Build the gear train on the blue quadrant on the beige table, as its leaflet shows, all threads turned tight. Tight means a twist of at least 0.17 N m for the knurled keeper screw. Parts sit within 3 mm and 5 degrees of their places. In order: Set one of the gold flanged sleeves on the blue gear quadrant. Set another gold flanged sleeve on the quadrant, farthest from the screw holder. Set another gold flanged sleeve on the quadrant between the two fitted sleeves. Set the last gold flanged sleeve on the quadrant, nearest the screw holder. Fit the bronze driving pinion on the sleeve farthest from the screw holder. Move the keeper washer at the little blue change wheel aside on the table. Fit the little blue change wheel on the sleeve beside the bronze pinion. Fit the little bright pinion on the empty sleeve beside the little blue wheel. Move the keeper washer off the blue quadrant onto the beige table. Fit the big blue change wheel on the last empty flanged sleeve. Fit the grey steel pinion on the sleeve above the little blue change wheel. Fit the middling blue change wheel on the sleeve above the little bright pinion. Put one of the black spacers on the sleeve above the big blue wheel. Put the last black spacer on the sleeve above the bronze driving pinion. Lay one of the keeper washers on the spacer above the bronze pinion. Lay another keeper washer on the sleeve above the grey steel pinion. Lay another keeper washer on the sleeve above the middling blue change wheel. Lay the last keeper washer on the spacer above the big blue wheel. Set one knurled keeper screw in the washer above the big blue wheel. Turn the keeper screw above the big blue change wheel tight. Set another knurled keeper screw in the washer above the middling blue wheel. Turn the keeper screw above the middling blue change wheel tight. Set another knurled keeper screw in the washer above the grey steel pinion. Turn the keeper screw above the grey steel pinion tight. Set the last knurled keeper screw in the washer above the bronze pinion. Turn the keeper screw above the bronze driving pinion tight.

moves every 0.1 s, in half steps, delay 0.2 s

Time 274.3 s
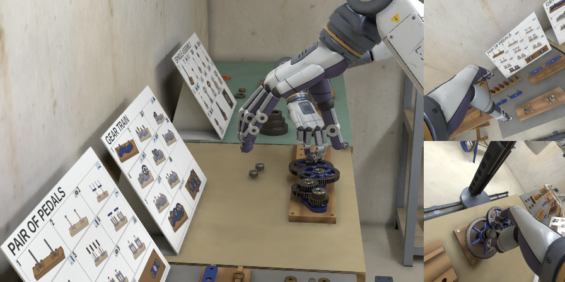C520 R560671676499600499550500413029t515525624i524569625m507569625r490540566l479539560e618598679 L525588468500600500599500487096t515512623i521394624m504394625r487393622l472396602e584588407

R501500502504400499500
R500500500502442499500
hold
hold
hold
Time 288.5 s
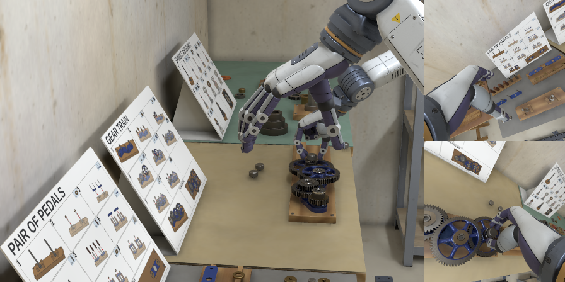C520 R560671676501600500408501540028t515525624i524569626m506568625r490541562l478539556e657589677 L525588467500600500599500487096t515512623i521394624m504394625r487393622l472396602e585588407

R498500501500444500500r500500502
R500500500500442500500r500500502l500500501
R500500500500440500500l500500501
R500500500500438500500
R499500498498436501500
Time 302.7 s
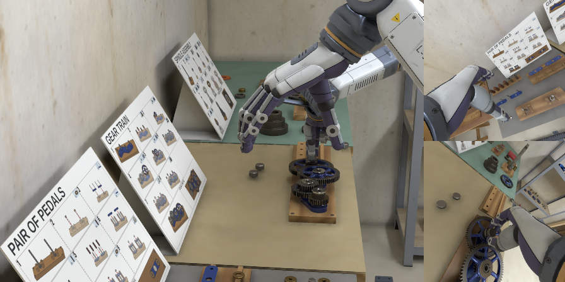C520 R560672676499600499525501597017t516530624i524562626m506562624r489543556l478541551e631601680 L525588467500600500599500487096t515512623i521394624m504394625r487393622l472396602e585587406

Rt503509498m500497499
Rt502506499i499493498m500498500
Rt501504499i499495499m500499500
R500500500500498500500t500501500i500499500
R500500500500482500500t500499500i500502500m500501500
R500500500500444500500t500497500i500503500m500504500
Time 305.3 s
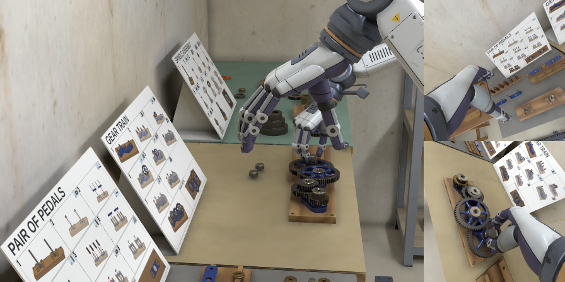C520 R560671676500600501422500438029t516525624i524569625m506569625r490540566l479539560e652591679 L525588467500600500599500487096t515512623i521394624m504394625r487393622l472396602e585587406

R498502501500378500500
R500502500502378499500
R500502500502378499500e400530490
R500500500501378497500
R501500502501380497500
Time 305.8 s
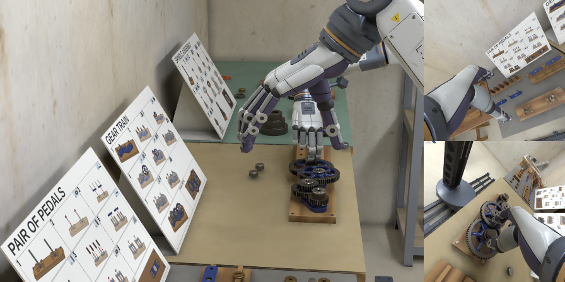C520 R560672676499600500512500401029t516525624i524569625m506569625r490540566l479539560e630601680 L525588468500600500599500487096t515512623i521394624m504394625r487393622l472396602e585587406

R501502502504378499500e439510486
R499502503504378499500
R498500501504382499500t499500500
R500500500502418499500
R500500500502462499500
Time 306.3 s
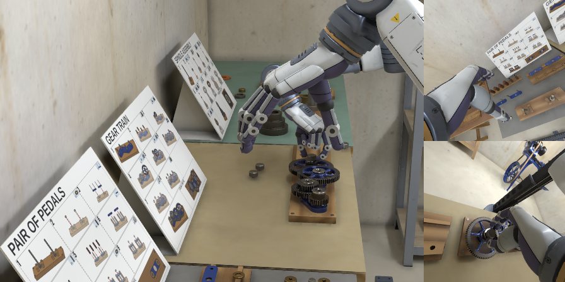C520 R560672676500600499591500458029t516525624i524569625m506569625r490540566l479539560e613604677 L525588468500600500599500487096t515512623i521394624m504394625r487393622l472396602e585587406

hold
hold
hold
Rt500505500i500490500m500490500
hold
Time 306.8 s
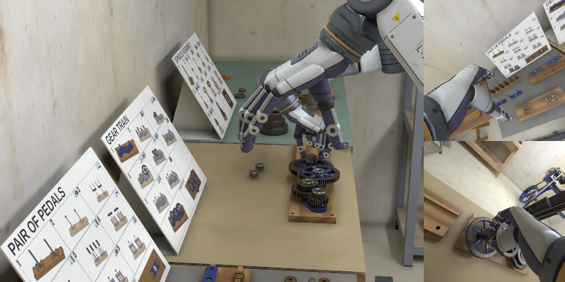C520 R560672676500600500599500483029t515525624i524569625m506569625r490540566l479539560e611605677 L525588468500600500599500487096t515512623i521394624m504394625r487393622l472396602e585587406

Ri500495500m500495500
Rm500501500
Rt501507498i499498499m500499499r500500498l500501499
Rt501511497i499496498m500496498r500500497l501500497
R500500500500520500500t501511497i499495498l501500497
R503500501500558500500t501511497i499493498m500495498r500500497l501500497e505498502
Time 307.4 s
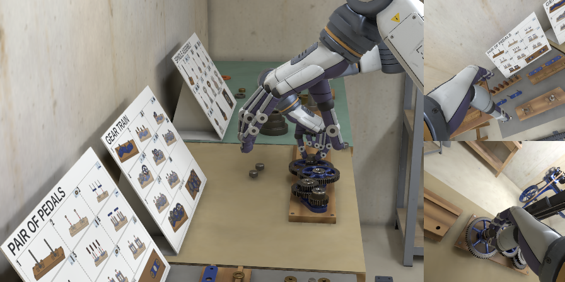C520 R560672676500600500598500483018t515529624i524562625m506562625r490540565l479539559e611605677 L525588468500600500599500487096t515512623i521394624m504394625r487393622l472396602e585587406

R503500501500594500500r500500497l501500497
R502500499500610500500r500500497
R502500499501612502500t503511497i499495499r500500497l500500498
R502500499501612502500
R502500499498612501500r500501497l500501498
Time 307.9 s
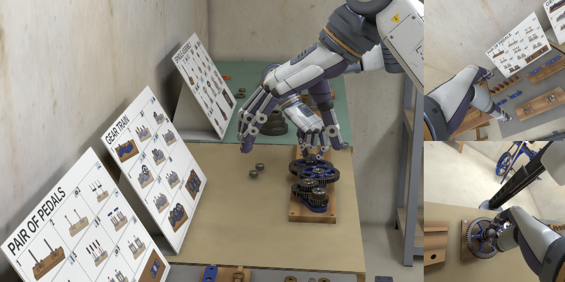C520 R560672676501600500571500429017t513529624i524561625m507561625r490540561l479539555e614605677 L525588468500600500599500487096t515512623i521394624m504394625r487393622l472396602e585587406

R502500499498614501500
R503498501500612500500
R502498499501614502500t504512497r500501499l500501499
R502498499501612502500
R502498499501614502500
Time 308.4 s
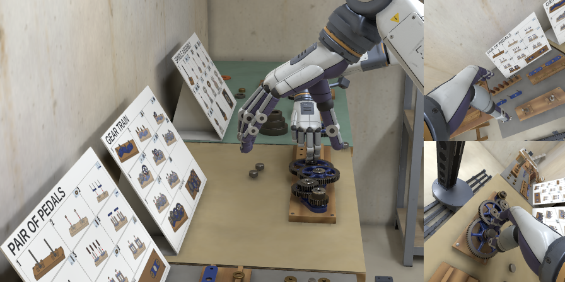C520 R559672676501600500485501401017t513529624i524561625m507561625r490540557l479540552e631601680 L525588468500600500599500487096t515512623i521394624m504394625r487393622l472396602e585587406

R504498499500610500500r500501499l500501499e585462492
R504498499501606502500
R504498499501598502500
R504498499501578502500t504511498m499494498r499501499e533458490
R502498499499560503500e512454493
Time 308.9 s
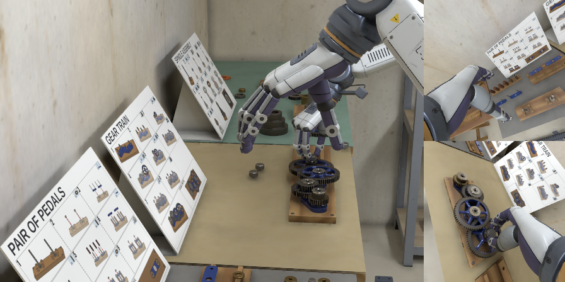C520 R560672677501600501413501451017t514530624i524562625m507562625r490542556l478542551e651592679 L525588468500600500599500487096t515512623i521394624m504394625r487393622l472396602e585588407

R501498497501550502500e496452495
R501498497500548500500t503509497i498493497r500501500
R500498496500548500500
R501498497500548500500
R501498497500548500500
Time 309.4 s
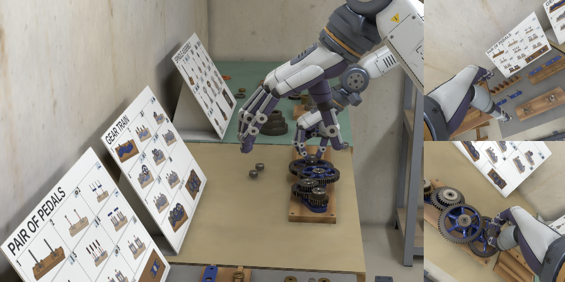C520 R560671677501600500400501499017t515530624i524563625m506562625r490543556l478542551e654582677 L525588468500600500599500487096t515512623i521394624m504394625r487393622l472396602e585587406

R501498497500548500500
R501498497503552501500
R500498496503570501500
R501498497502588499500
R499500498500604500500
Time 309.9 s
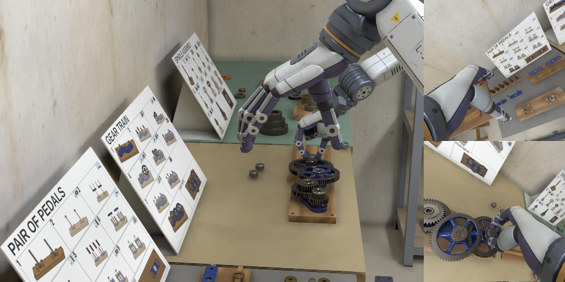C520 R560672677500600500408500540017t515530624i523563625m506562625r490543556l478542551e654583677 L525588468500600500599500487096t515512623i521394624m504394625r487393622l472396602e585587406

R499500498500610500500t501509498i499492498
R499500498502612499500
R499500498502610499500
R499500498502578499500
R501500497502538499500
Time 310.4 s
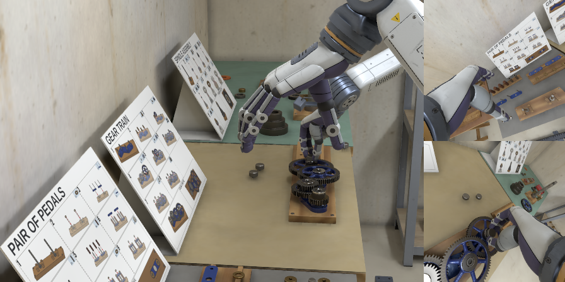C520 R560672677500600499473501596017t515530624i524562625m506562625r490543556l478542551e643595680 L525588468500600500599500487096t515512623i521394624m504394625r487393622l472396602e585587406

R501500497
Rt501507499i499496499m500496499
Rt501508498i499495498
Rt501505499i500497499m500497499
R499500498499498498500t500501500i500499500m500499500
R500500500500480500500t500498500i500501500m500501500
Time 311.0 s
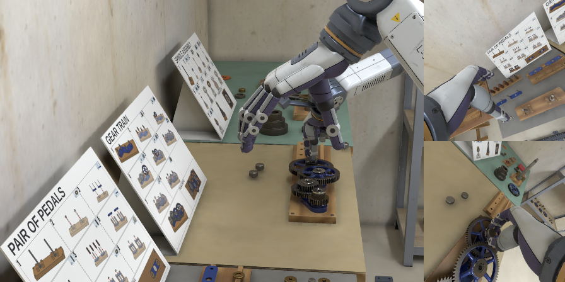C520 R560672677500600500498500600017t515530624i524562625m506562626r490543556l478542551e635601680 L525588468500600500599500487096t515512623i521394624m504394625r487393622l472396602e585587406

R500500500500444500500t500496500i500503500m500503500
R502500499500410500500t500495500i500504500m500504500
R502498499500392500500m500503500
R502496499498390501500t500499500
R501496502498392501500i500502500m500502500r500498503l500498504e563444485
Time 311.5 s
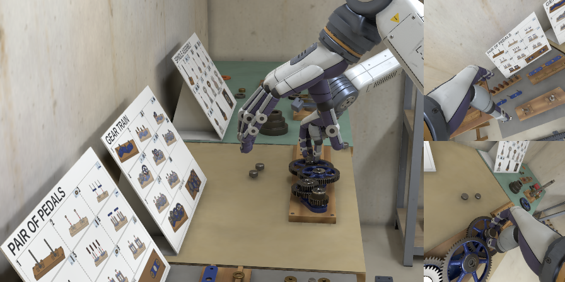C520 R560672676501600500458500591026t515525624i524566626m506566626r490543556l478542551e642596680 L525588468500600500599500487096t515512623i521394624m504394625r487393622l472396602e585587406

R501498502498400501500r500497504l500499503
R499498503499418503500r500498507l501498505
R499498503501438502500l501500503
R499500503501450502500r500499503l500500503
R500500500501454502500r500500502l500500502e489476498
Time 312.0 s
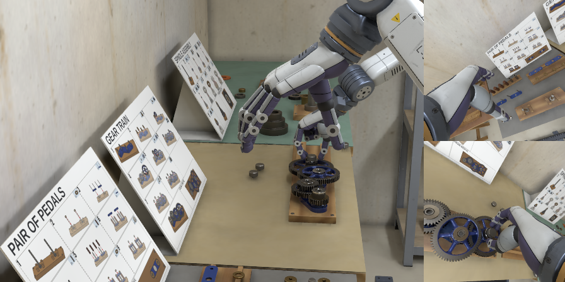C520 R560672676501600500405501532029t515525624i524569626m506568626r490540562l478540556e654583677 L525588468500600500599500487096t515512623i521394624m504394625r487393622l472396602e585588407

R500502500498456501500r500500502
R501500502500456500500r500500502l501500501
R499500503500456500500l501500501e501524504
R498500501501454502500
R499500498498452501500l500499501
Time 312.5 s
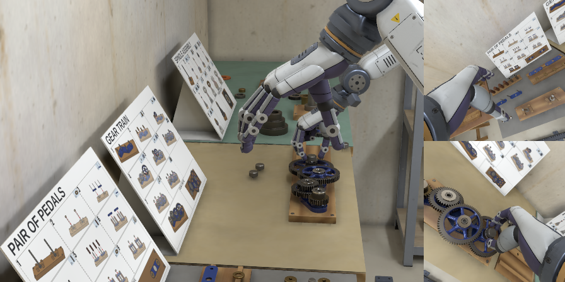C520 R560672677501600500400501495029t515525624i524569626m506568626r490540565l479540558e652579677 L525588467500600500599500487096t515512623i521394624m504394625r487393622l472396602e585588407

R499502498500456500500
R499500498500470500500
R499500498500486500500
hold
hold
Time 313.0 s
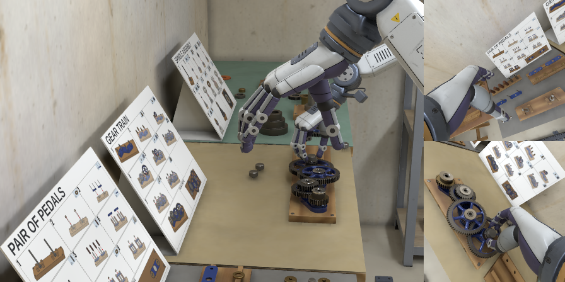C520 R559672677500600500407500464029t515525624i524569626m506568626r490540566l479539559e653586678 L525588468500600500599500487096t515512623i521394624m504394625r487393622l472396602e585588406

hold
Rt500505500i500494500m501494500
hold
Rt500505500i499494500m500494499
Rt500499500i499494500m500493499
Rt500499500i500494500m500499500
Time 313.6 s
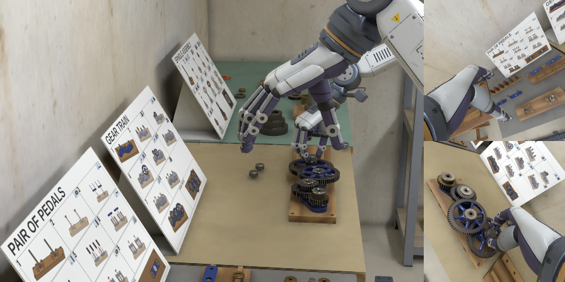C520 R560672677500600500407500463021t515528624i524564626m507564626r490540566l479539559e652586678 L525588468500600500599500487096t515512623i521394624m504394625r487393622l472396602e585588406

Rt501512497i499494498m500494497r500501499l500500499
Rt503525492i498490496m499489495r500500497l501501498
Rt504530488i497487494m499486493l501501497
R503500501500508500500t503524492i498489496m499489495r500500497
R501500502500528500500t503522492r500500497l500500498
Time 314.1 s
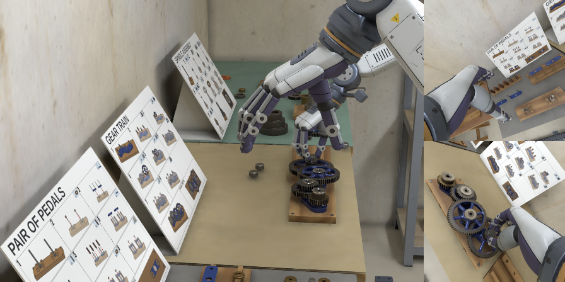C520 R559672677500600500407500463016t515530624i524561626m506562625r490540564l479539558e652586678 L525588468500600500599500487096t515512623i521394624m504394625r487393622l472396602e585588406

R501500502500544500500t503523492r500500497l500500498
R503500501500550500500t503525491i498487495m500487494r500500497l500500498
R503500501500548500500t503527490i498486495r500501497l500501498
R502500499500546500500t503528489i497485494m499485493l500501498e490464495
R502500499500542500500t504531487i497483493m498483492r500501498l500501498
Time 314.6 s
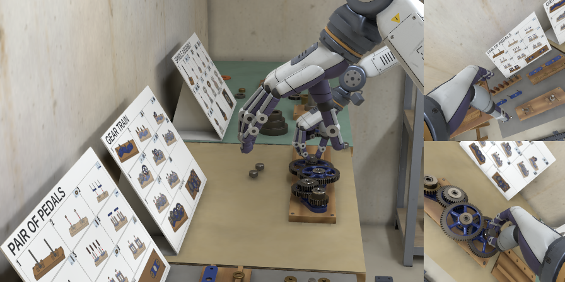C520 R560672677500600500400500490015t515531624i524561626m507562625r490540560l479540554e653582677 L525588467500600500599500487096t515512623i521394624m504394625r487393622l472396602e585588406

R502500499500542500500r500501498l500501498
R500500500500544500500
R500500500500544500500t507530487m501484492r500501499
R500500500500544500500
R500500500500544500500
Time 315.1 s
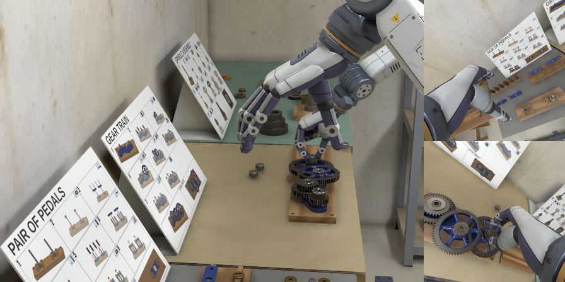C520 R560672676500600500403500526014t512532624i526560625m504561625r490542557l478542551e653579677 L525588468500600500599500487096t515512623i521394624m504394625r487393622l472396602e585588407

R499500498500544500500r499501499
R499500498500542500500
R499500498500542500500
R499500498500542500500
R499500498500544500500t510530487
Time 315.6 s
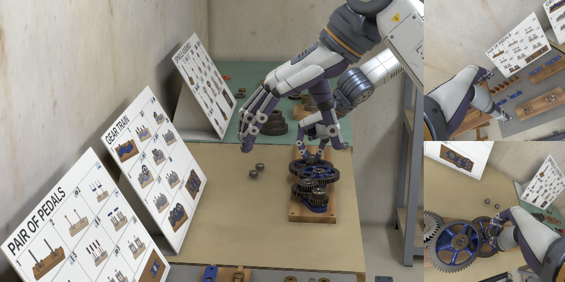C520 R560672676500600500419500559014t512532624i526560625m507562625r490543556l478542551e652584678 L525588468500600500599500487096t515512623i521394624m504394625r487393622l472396602e585588407

R499500498499544498500
R497500499499542498500
R497500499500542500500
R499500498500544500500t512530486i495484493
R499500498500544500500
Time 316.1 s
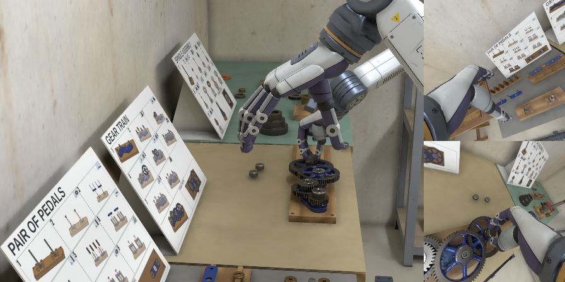C520 R560672676500600500444500583014t510532623i526559625m507562625r490543556l478542551e647590679 L525588468500600500599500487096t515512623i521394624m504394625r487393622l472396602e585588407

R498500501498544501500t514530487m498482491
R498500501500542500500
R500500500500544500500
R500500500500544500500
R501500502499534498500t515530487m501481491
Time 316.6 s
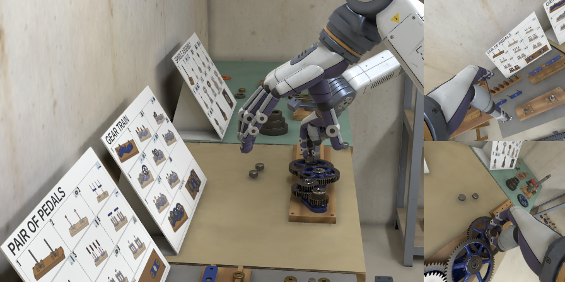C520 R559672676500600500477500597013t510532623i525559625m504563625r490543556l478542551e640597680 L525588467500600500599500487096t515512623i521394624m504394625r487393622l472396602e585588406

hold
hold
Rt515529488m499481491
Rt508515496i497493498m499491497
Rt500499500i500501500m499500500
Rt500498500i500502500m500502500
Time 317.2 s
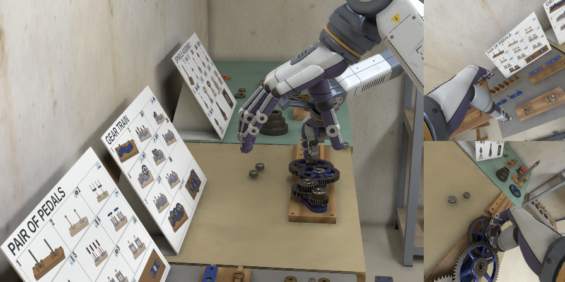C520 R559672676500600500495500600013t510532623i526558624m506563626r490543556l478542551e635602680 L525588467500600500599500487096t515512623i521394624m504394625r487393622l472396602e585588407

R502500499t500496500i500504500m501504500
Rt502494500i500507500m501507500r500499502l500499502
Rt504495500i500508500m500504499r500499504l501498503
Ri498506500m500501499r501497505l501498505
Rt503500501i498502501m500499500r500499506
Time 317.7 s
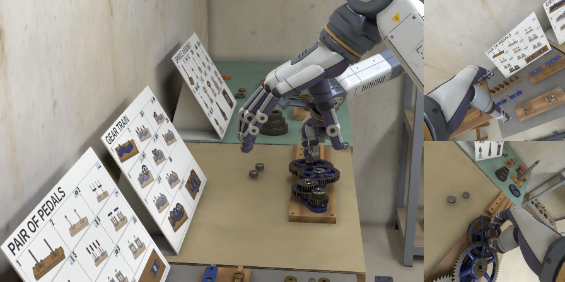C520 R559672676501600500496500600026t511526624i526565625m507570626r490542557l478541552e635602680 L525588468500600500599500487096t515512623i521394624m504394625r487393622l472396602e585588407

R500500500500472500500
R501498502500430500500r500501503l500500502
R505498502500396500500r500500502
R506498500499384503500r500500502l500500502
R504498500499408503500
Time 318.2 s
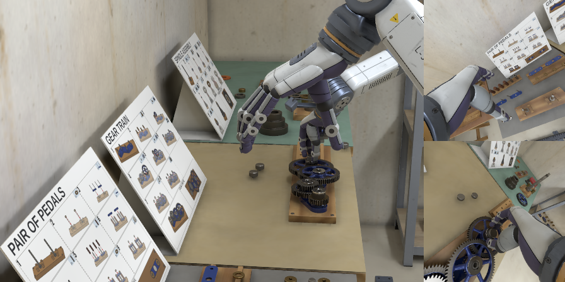C520 R559672677501600500468500595029t514525624i524569626m506569626r490541564l478539557e639598680 L525588468500600500599500487096t515512623i521394624m504394625r487393622l472396602e585588407

R503498501501452502500l501500501
R498500501500486500500
hold
hold
Rt501506500i500493500m500494500
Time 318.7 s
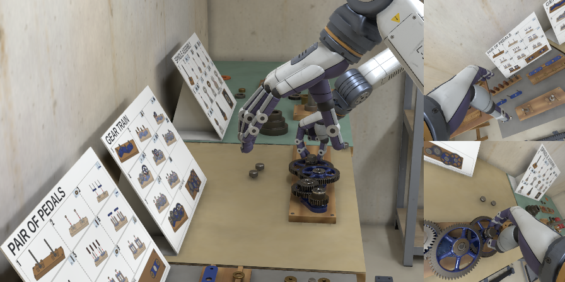C520 R560672677500600500426500567029t514525625i524569626m507569626r490541566l479539559e650585678 L525588467500600500599500487096t515512623i521394624m504394625r487393622l472396602e585588406

hold
Rt500505500i500493500m500494500
Rt500500499i499498500m500494500
Rt501507498i499494498m500496498
Rt502521493i498489496m499492495r500500498l500500498
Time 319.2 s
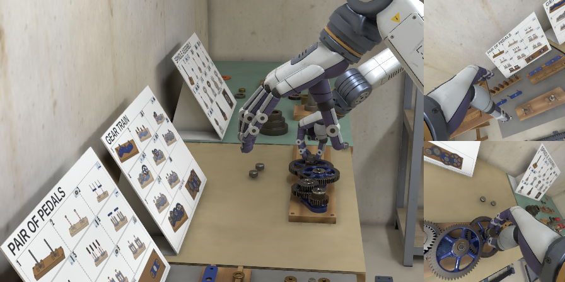C520 R560672677500600500426500567019t515529625i524563626m507563626r490541566l479539559e650585678 L525588468500600500599500487096t515512623i521394624m504394625r487393622l472396602e585588407

Rt503526491i498487495m499490494r500500497
Rt502524492m499490496r500500497l501500497
R502498499500502500500i498487496r500500497
R500500500500516500500t503524491m500489495r500500497l501501498
R500500500500530500500t503524491i497486495r500500497l500500498
R499500498500538500500t503525491m500488495r500500497l500500498
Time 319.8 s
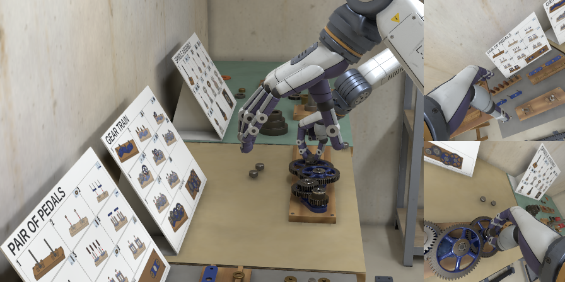C520 R560672676500600500427500568015t515531624i525562626m506562625r490540562l479539556e650585678 L525588467500600500599500487096t515512623i521394624m504394625r487393622l472396602e585588406

R500500500500540500500t504525490l500500498
R500500500500540500500t507528488i497485494m499485493r500501497l500501498
R500500500500540500500t509531486i497484493m499483492
R500500500500540500500t510531486l500501499
R500500500500540500500t511531487r499501499l500501499
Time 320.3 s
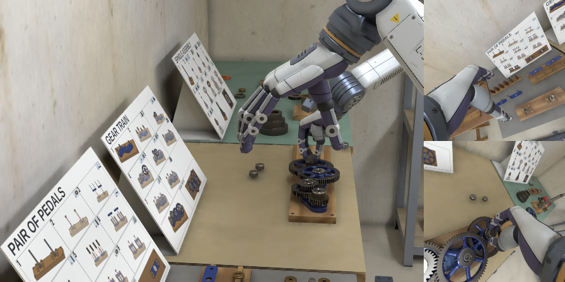C520 R559672676500600500452500587014t510532623i525560625m507563625r490541558l479540552e646591680 L525588467500600500599500487096t515512623i521394624m504394625r487393622l472396602e585588407

R500500500500540500500t513531487
R500500500499540498500
R500500500499538498500t516531486i495486495m498482491r500501499
R500500500500536500500
R502500499500524500500t520531486m497481491
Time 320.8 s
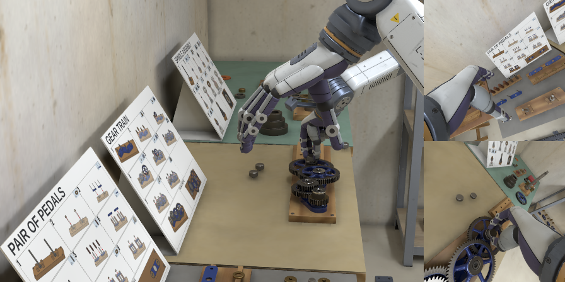C520 R559672676500600500483500598012t506533623i526558624m508564625r490542556l478541551e639598680 L525588467500600500599500487096t515512623i521394624m504394625r487393622l472396602e585588407

hold
Rt523531486m497480490r500501500
hold
Rt522531486m499481491
Rt508515495i498493497m500490496
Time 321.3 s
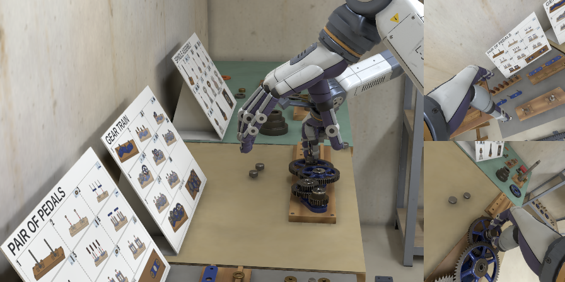C520 R559672676500600500495500600013t506533623i524559625m506564625r490543556l478541551e635602680 L525588468500600500599500487096t515512623i521394624m504394625r487393622l472396602e585588407

R504500500t491499500i501500500m501500500r500499500
Rt485484504i501504500m501503500
Rt486483504i501507501m501505500
Rt484481503i500510501m500508500r500499502l500499501
Rt489487501m500507500r500497503l501497503
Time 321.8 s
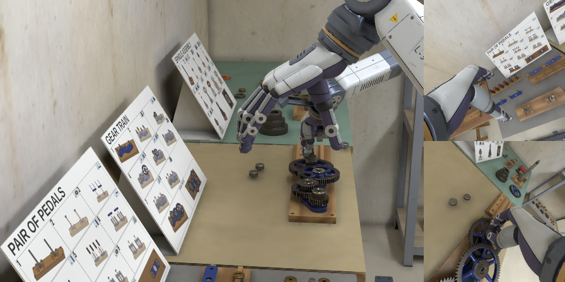C520 R558671676499600500496500600010t521538622i524559625m506566626r490542556l478541551e635602680 L524588468500600500599500487096t515512623i521394624m504394625r487393622l472396602e585588407

Rt499494501i499505500m500501500r500499506l501498505
Rt505500501i500502500m500497500
Rr500500503
Rt504502500r500500502l500500502
R500498500r500500502
